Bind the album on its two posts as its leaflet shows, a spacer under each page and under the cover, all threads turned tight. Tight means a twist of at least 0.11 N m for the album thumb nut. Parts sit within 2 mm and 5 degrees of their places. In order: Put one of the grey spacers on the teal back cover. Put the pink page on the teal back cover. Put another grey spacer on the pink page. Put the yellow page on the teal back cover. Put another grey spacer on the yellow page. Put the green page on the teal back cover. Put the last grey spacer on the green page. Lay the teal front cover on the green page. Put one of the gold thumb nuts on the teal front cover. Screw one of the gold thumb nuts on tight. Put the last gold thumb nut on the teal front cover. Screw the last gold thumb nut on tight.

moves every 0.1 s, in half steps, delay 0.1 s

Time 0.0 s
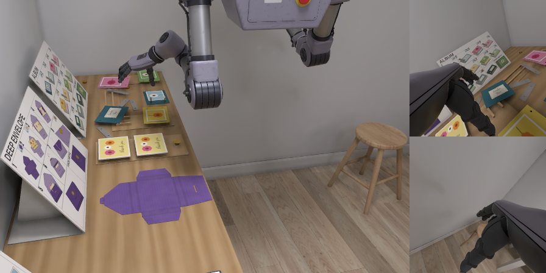C530 R618626704499598518569488571096t515488623i526605624m505606625r484606622l460602603e607608600 L440637591483596521598519493096t515512623i526395624m505394625r484394622l460398603e503610505

hold
Rm500498500
Rm500481499r501490501l500498501
Rm500456485r504458494l505476507
Rm500445462r505437467l511447495
Ri500499500m500460457r503450447l512441467
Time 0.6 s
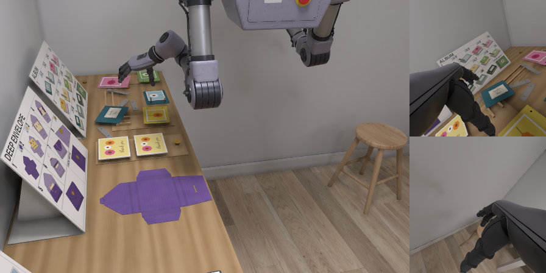C530 R618626704499598518569488571080t515488623i526605624m505560608r488561613l466573609e607608600 L440637591483596521598519493096t515512623i526395624m505394625r484394622l460398603e503610505

Rm500484470r501480458l507463454
Rm500496488r500498478l501491467
Ri500501500m500499494r500500492l499502486
Ri500499501m500500495r500500496l500501494
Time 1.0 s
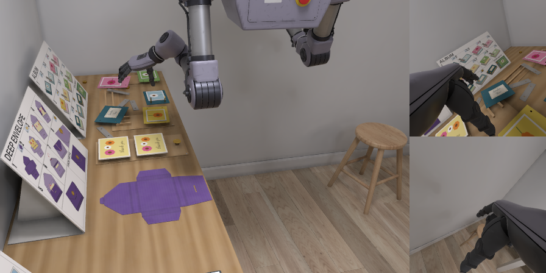C530 R618626704499598518569488571071t515488623i526605624m505543578r489540568l473538563e607608600 L440637591483596521598519493096t515512623i526395624m505394625r484394622l460398603e503610505

Rt500503501i499492501 L497490502501500502500
Rt500507501i499488501 L492474506505502504500
Rt500510501i499488500 L486450508510504507500
Rt500511500i499490495 L481430511515504511500
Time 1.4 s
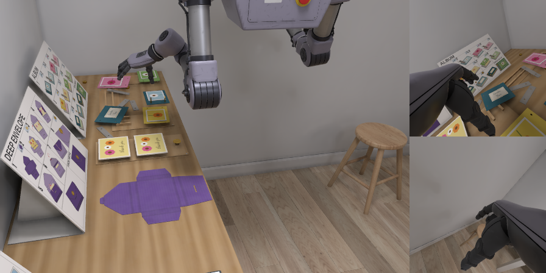C530 R618626704499598518569488571058t515495624i525593626m505544574r489540566l473537560e607608600 L438632593480595525597522493096t515512623i526395624m505394625r484394622l460398603e501610504

Rt500510498i499490491 L481416511518504514500
Rt500510493i499491487 L482412513518506514500
Rt500510489i499491489 L487426509515506511500
Rt500510486i499491493 L492448506511504509500
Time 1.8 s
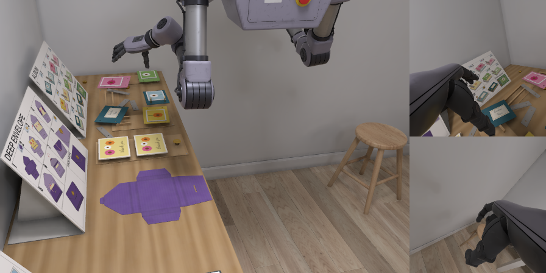C530 R618626704499598518569488571037t515509618i524578612m505544574r489540566l473537560e607608600 L434615595473589536595532492096t515512623i526395624m505394625r484394622l460398603e495610503

Rt500510491i500496498 L497472502508502504500
Rt500510495i500497499
Rt500504499i500497500
Rt500503500
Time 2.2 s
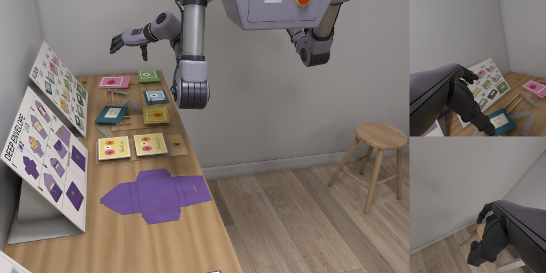C530 R618626704499598518569488571022t515520609i523572610m505544574r489540566l473537560e607608600 L434611596472587540594534493096t515512623i526395624m505394625r484394622l460398603e494610503

Rt500502499i500498499l500500499
Rt500500499i500499500 B500501502
Rt500500499i500498500 B500502509
Rt500505499i499493498m500500498r500500498l500500499 B499505518
Rt500501501i500501500m500500501r500500499l500500501 B499508528
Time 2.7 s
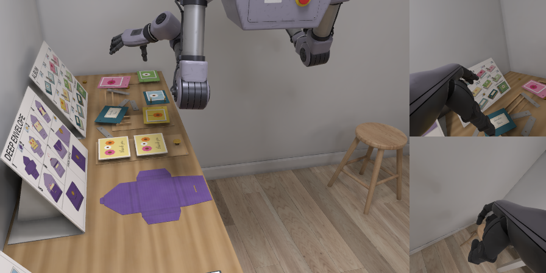C530 R615626705499598518568488572020t515522608i523569609m505544574r489540566l473537559e605608601 L432611594471587539594534494096t515512623i526395624m505394625r484394622l460398603e494610501

Ri500503501m500500501r500500501l500500501 B499511537
Rr500500501 B499513544
B498515553
B497516559
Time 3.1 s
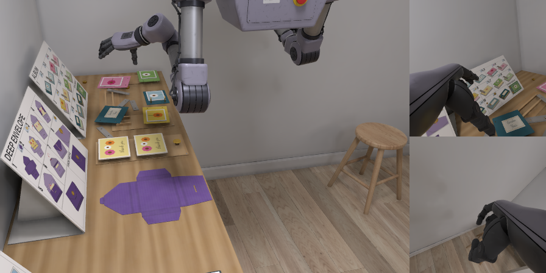C530 R593626709497598518560488579019t515523609i523571610m505544574r489540566l473537560e592608605 L423611579467587536594534504096t515512623i526395624m505394625r484394622l460398603e494610493

B497518567
B497520572
B497522577
B496523580
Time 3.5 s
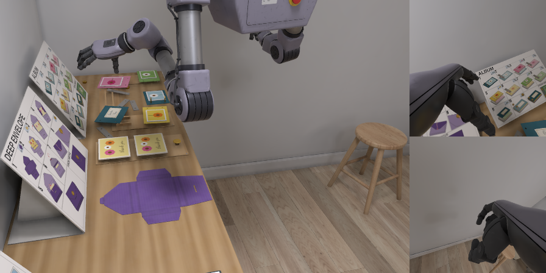C530 R552626711494598517543488589020t515523609i523571610m505544574r489540566l473537560e571608609 L411611550461587529591534522096t515512623i526395624m505394625r484394622l460398603e497610478

B496523584
B496524586
B496524586
B496524586
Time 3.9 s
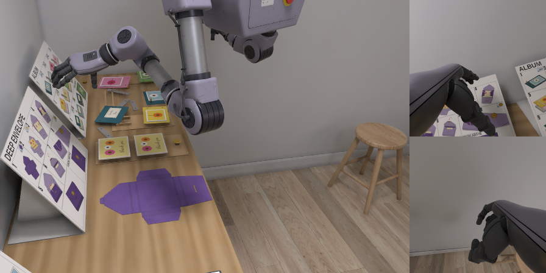C530 R502626701490598515521488597020t515523609i523571610m505544574r489540566l473537560e544608607 L404611511455587519583534544096t515512623i526395624m505394625r484394622l460398603e505610463

B496524585
B496523584
B496522581
B496521576
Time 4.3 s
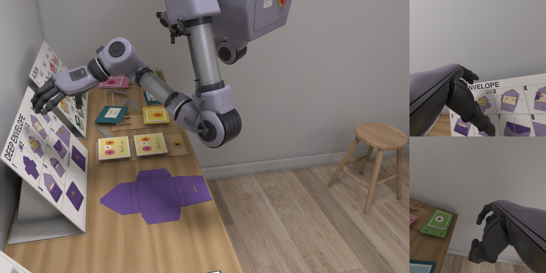C530 R455627680487598512497488599020t515523609i523571610m505544574r489540566l473537560e520608599 L406611472452587507570534562096t515512623i526395624m505394625r484394622l460398603e516610450

B497520570
B497518564
B498516558
B498514550
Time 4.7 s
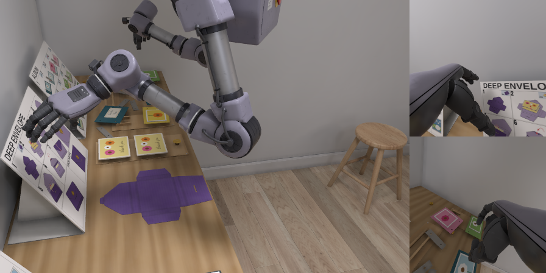C530 R422627655485598509477488597020t515523609i523571610m505544574r489540566l473537560e502608589 L415611442451587498557534575096t515512623i526395624m505394625r484394622l460398603e527610442

B499512543
B499510534
B499507525
B499504516
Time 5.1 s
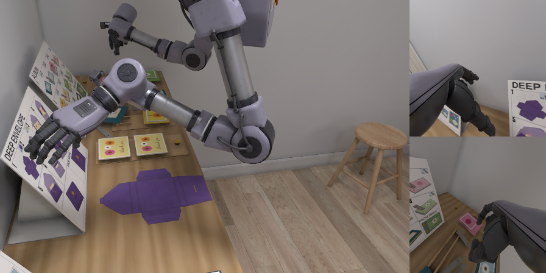C530 R405627638484598507466488593020t515523609i523571610m505544574r489540566l473537560e494608582 L423611425452587492548534581096t515512623i526395624m505394625r484394622l460398603e533610438

hold
hold
hold
R501508487505490504500 B500500501
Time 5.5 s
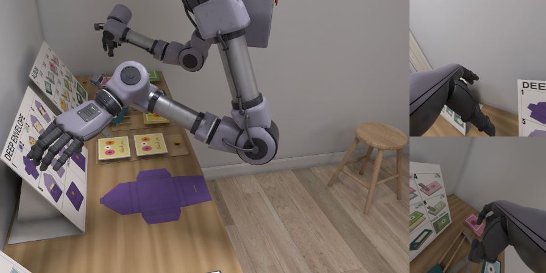C530 R403626635484598507464488593020t515523609i523571610m505544574r489540566l473537560e493608581 L424611422452587491546534582096t515512623i526395624m505394625r484394622l460398603e534610438

R501516470513476508500
R504530450520462515500
R503536439525452519500
R504542433528448519500
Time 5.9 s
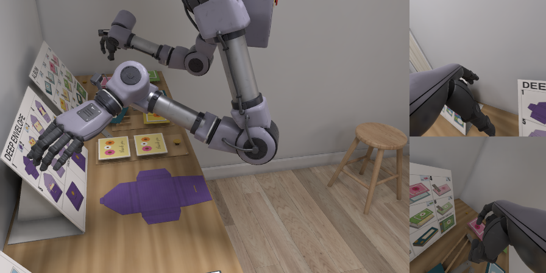C530 R403630628475596513448475582020t515523609i523571610m505544574r489540566l473537560e504613574 L425611422452587491546534582096t515512623i526395624m505394625r484394622l460398603e534610438

R503544432528446519500
R503544432528444515500
R504548429526442509500
R501550428523442501500
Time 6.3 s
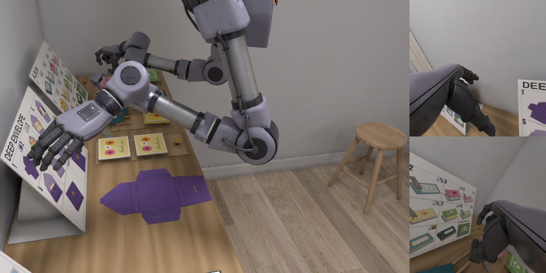C530 R403639614459589519426455550020t515522609i523571610m505544574r489540566l473537560e518616567 L425611422452587491546534582096t515512623i526395624m505394625r484394622l460398603e534610438

R499552430519442496500
R497550433515444487500
R495552435512444479500
R494552436509444471500
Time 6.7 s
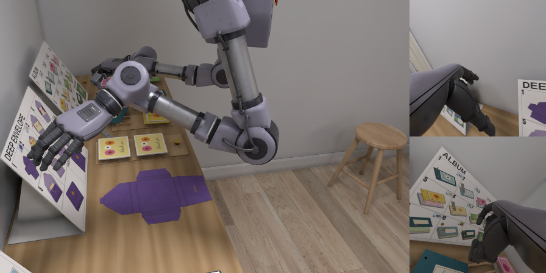C530 R403649600457589514411456511020t515522609i523571610m505544574r489540566l473537560e520616564 L425611422452587491546534582096t515512623i526395624m505394625r484394622l460398603e534610438

R492554437506446467500
R493554441502450462500
R492558444500452458500
R493566449496454456500
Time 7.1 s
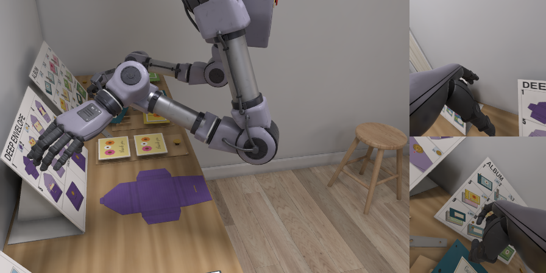C530 R402661587476597506405478476020t515522609i523571610m505544574r489540566l473537560e510615565 L425611422452587491546534582096t515512623i526395624m505394625r484394622l460398603e534610438

R492572454496458459500
R495562469495472472500
R498544484497486485500
R502526496498494494500
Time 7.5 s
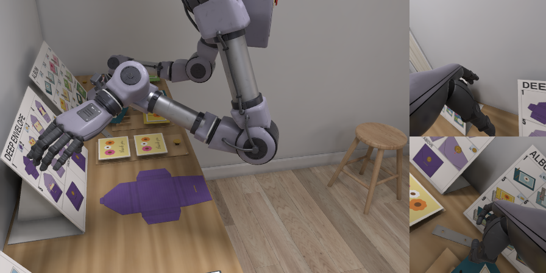C530 R402674579499600500411499454020t515522609i523571610m505544574r489540566l473537560e497612566 L425611422452587491546534582096t515512623i526395624m505394625r484394622l460398603e534610438

hold
hold
hold
hold
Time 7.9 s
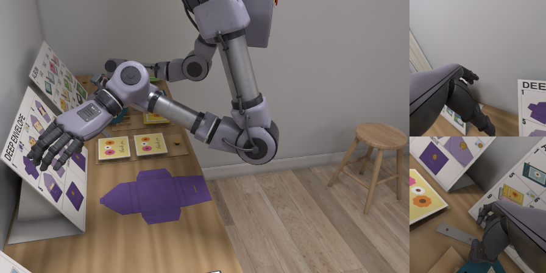C530 R402676579500600500412500452020t515522609i523571610m505544574r489540566l473537560e497612567 L425611422452587491546534582096t515512623i526395624m505394625r484394622l460398603e534610438

R502510496
R507522493500502500500
R508534494
R505538497
R500534500
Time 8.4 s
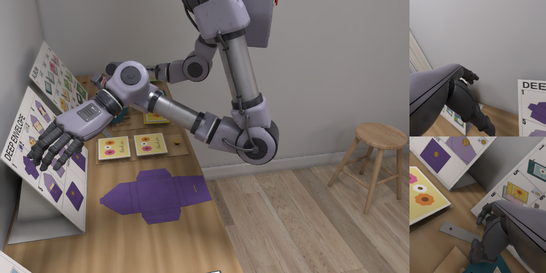C530 R404681578500600500412500453020t515522609i523571610m505544574r489540566l473537560e496612566 L425611422452587491546534582096t515512623i526395624m505394625r484394622l460398603e534610438

R500526500
R500520500
R501518502
hold
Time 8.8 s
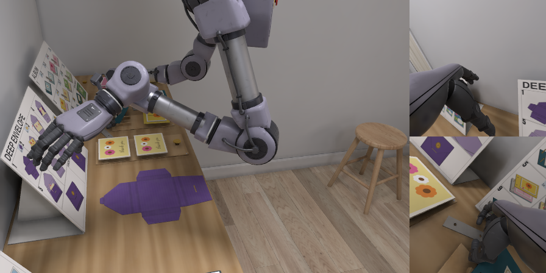C530 R404687578500600500412500453020t515522609i523571610m505544574r489540566l473537560e495611567 L425611422452587491546534582096t515512623i526395624m505394625r484394622l460398603e534610438

hold
R502504499
hold
Rt500502500i500499500
Rt500505500i500495500
hold
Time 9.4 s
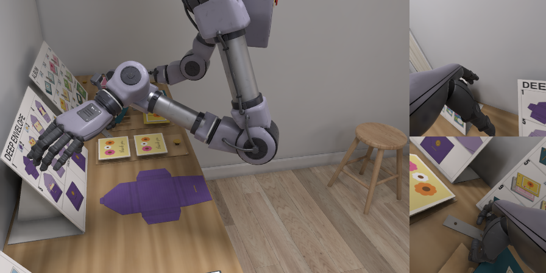C530 R403687578500600500412500453017t516524608i523569609m505544574r489540566l473537560e495611567 L425611422452587491546534582096t515512623i526395624m505394625r484394622l460398603e534610438

Ri500496500
Ri500496501
Ri500496501
Rt500502500i500496500
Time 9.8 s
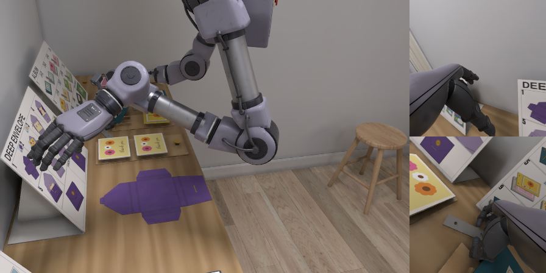C530 R403687578500600500412500453011t516527608i522563609m505544574r489540566l473537560e495611567 L425611422452587491546534582096t515512623i526395624m505394625r484394622l460398603e534610438

Rt500503500i500495500
Rt500499500i500499500
Rt500501499i500498499m500500499r500500499l500500499
R503502500t500503499i500497498m500500497r500500497l500500497
R503494500
R503486500t501504499i500496499m500500497r500500497l500500497
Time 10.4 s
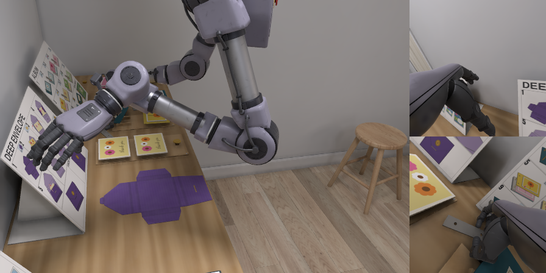C530 R403687578500600500412500453010t515528608i522562609m505544572r489540564l473537558e495611567 L425611422452587491546534582096t515512623i526395624m505394625r484394622l460398603e534610438

R502480499m500500497r500500497l500500498
R500476500t501505499i500496499m500500497l500500498
R505464507501504502500m500500497r500500497l500500498
R510450515501510509500m500500497l500501498
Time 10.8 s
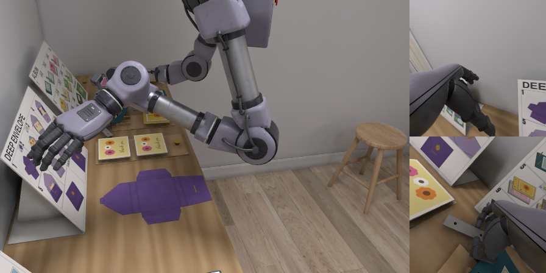C530 R404683578500600500412500453009t516528608i522561610m505544569r489540561l473537555e498612566 L425611422452587491546534582096t515512623i526395624m505394625r484394622l460398603e534610438

R528442532503524518500
R543442548502536528500m500500497r500501498l500501499
R556450561501546533500
R556462566501548536500
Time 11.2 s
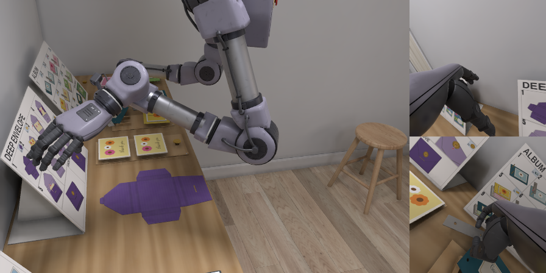C530 R409671585486599503405487471009t516528609i522561610m505544565r488541558l473539553e517616566 L425611422452587491546534582096t515512623i526395624m505394625r484394622l460398603e534610438

R556472568501550536500m500501500r500501499l500501499
R556478568501552533500
R551484562500546527500
R546488555498542521500
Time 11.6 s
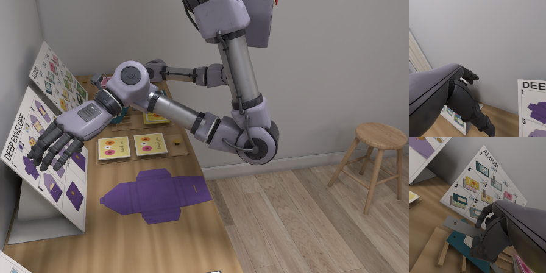C530 R420665600466593512406465505010t516528609i522561610m505545565r488542557l472540552e535616567 L425611422452587491546534582096t515512623i526395624m505394625r484394622l460398603e534610438

R541492552497538517500
R536494548498536514500
R536496543495534511500
R534498545494534509500
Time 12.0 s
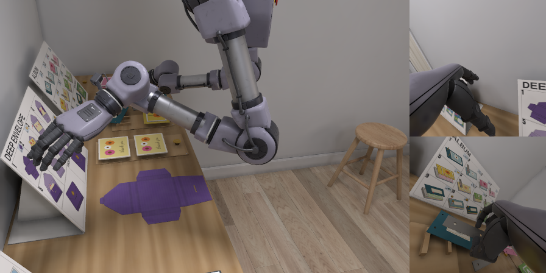C530 R428663610460590520415456530010t516528609i522561610m505545565r488542557l472540552e543614571 L425611422452587491546534582096t515512623i526395624m505394625r484394622l460398603e534610438

R541498554493540507500
R549498569489548505500
R554500577483554500500
R553502578479554495500
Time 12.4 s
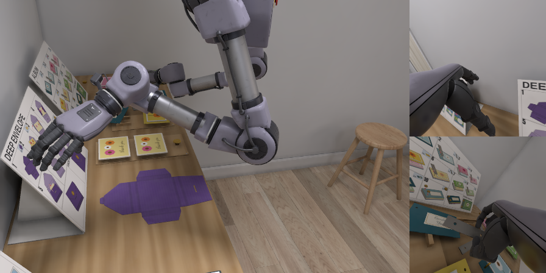C530 R437662623464590525430456556010t516528609i522561610m505545565r488542557l472540552e548611578 L425611422452587491546534582096t515512623i526395624m505394625r484394622l460398603e534610438

R552508576476554490500
R552512576475554486500
R550516575473554482500
R549520573471554479500
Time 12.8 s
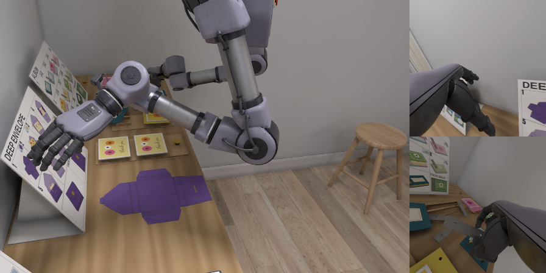C530 R448664638479596520454472584010t516528609i522561610m505545565r488542557l472540552e546610586 L425611422452587491546534582096t515512623i526395624m505394625r484394622l460398603e534610438

R548532571469552478500
R543542568469548478500
R531546547477536485500
R517542527486522490500
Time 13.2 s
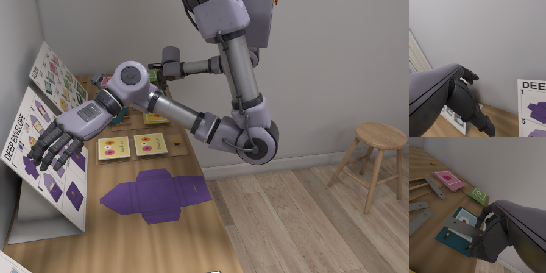C530 R458671652497600504484496599010t516528609i522561610m505545565r488542557l472540552e538608596 L425611422452587491546534582096t515512623i526395624m505394625r484394622l460398603e534610438

R507528510494508495500
hold
hold
hold
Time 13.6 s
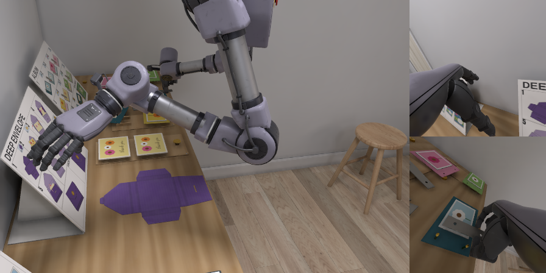C530 R460676654500600500490500600010t516528609i522561610m505545565r488542557l472540552e535609596 L425611422452587491546534582096t515512623i526395624m505394625r484394622l460398603e534610438

hold
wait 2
R493506483495498503500
R486510470489496508500
R486512466487496509500
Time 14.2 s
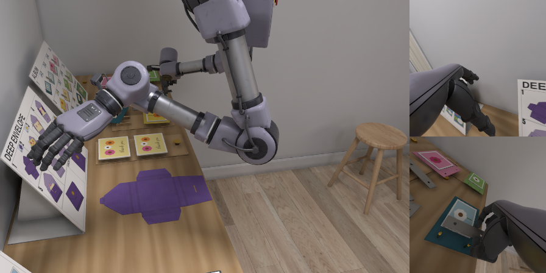C530 R459677651498600496489503599010t516528609i522561610m505545565r488542557l472540552e536609595 L425611422452587491546534582096t515512623i526395624m505394625r484394622l460398603e534610438

R488510472489498508500
R493508483492498506500
R497508495
hold
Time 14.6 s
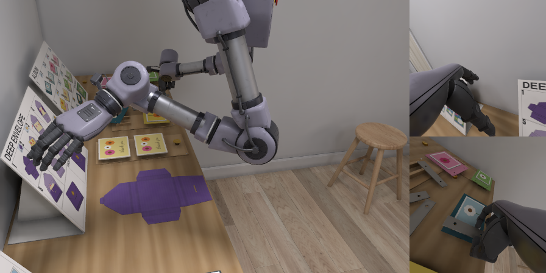C530 R457679647493599491487509599010t516528609i522561610m505545565r488542557l472540552e536609594 L425611422452587491546534582096t515512623i526395624m505394625r484394622l460398603e534610438

R500504500
R499504498
R502506499
hold
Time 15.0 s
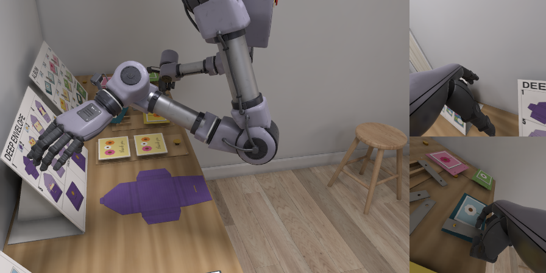C530 R457680647493599490487509599010t516528609i522561610m505545565r488542557l472540552e536610594 L425611422452587491546534582096t515512623i526395624m505394625r484394622l460398603e534610438

R501504502
hold
R500506500
hold
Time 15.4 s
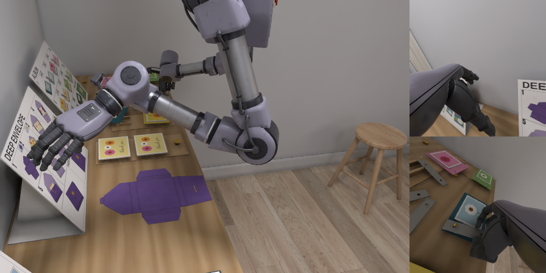C530 R457680647493599491487509599010t516528608i522561610m505545565r488542557l472540552e536610593 L425611422452587491546534582096t515512623i526395624m505394625r484394622l460398603e534610438

hold
hold
R500498500
R500492500
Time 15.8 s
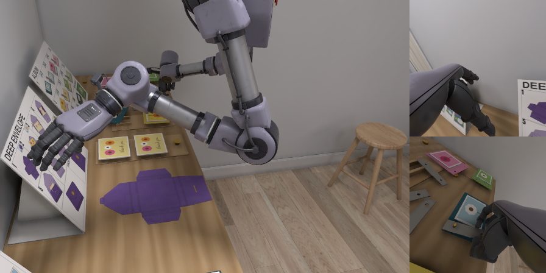C530 R457680647493599490487509599010t516528608i522561610m505545565r488542557l472540552e536610593 L425611422452587491546534582096t515512623i526395624m505394625r484394622l460398603e534610438

R500486500
R501482502
R503478505
R509474509
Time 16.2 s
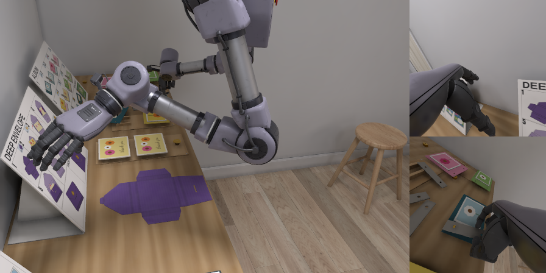C530 R457677647493599491487508599010t516528609i522561610m505545565r488542557l472540552e537609594 L425611422452587491546534582096t515512623i526395624m505394625r484394622l460398603e534610438

R522482524
R531494537
R525508531
R513514515
